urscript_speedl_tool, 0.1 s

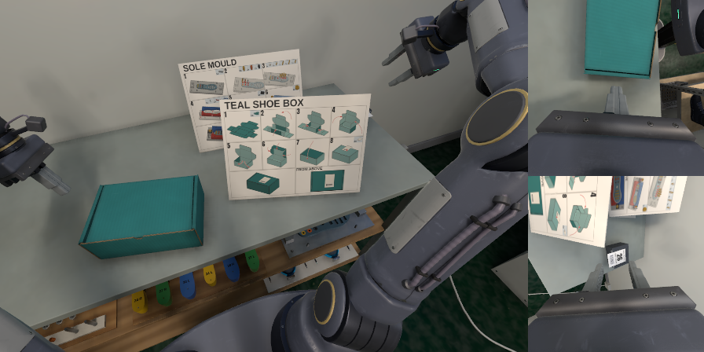R 327 299 592, -20 82 53, -29 -57 77, 46. L -477 455 334, 33 94 -12, 14 -18 -97, 0. Base. Head -21 50. Camera 630, 0 77 64, 100 0 0

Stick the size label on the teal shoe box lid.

speedl(in_tool([-0.008, -0.004, 0.001, 0.00, 0.00, 0.00]), a=5) # right
rq_move(149) # right
speedl(in_tool([0.008, 0.001, -0.001, 0.00, 0.00, 0.00]), a=5) # left
rq_move(255) # left
set_base([0.018, -0.236, 0.00])
set_head([0.00, 0.00])
